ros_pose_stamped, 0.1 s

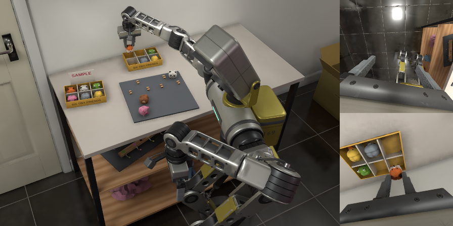R 338 -767 908, 3 -25 -97, 99 12 0, 30. L 317 251 1066, 0 0 -100, 0 -100 0, 110. Base. Camera 488 926 2028, -16 -70 -69, -98 21 1
right_pose: {position: {x: 0.3378, y: -0.7668, z: 0.9083}, orientation: {x: 0.656, y: 0.744, z: -0.084, w: 0.093}}
right_gripper: {position: 0.0302}
left_pose: {position: {x: 0.3166, y: 0.2507, z: 1.0663}, orientation: {x: 1.000, y: 0.000, z: 0.000, w: 0.000}}
left_gripper: {position: 0.1100}
base: {forward: 0.0000, left: 0.0000, turn_left: 0.000}

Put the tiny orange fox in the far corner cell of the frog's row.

right_pose: {position: {x: 0.3399, y: -0.7650, z: 0.8729}, orientation: {x: 0.653, y: 0.747, z: -0.083, w: 0.094}}
right_gripper: {position: 0.0299}
left_pose: {position: {x: 0.3167, y: 0.2505, z: 1.0663}, orientation: {x: 1.000, y: 0.000, z: 0.000, w: 0.000}}
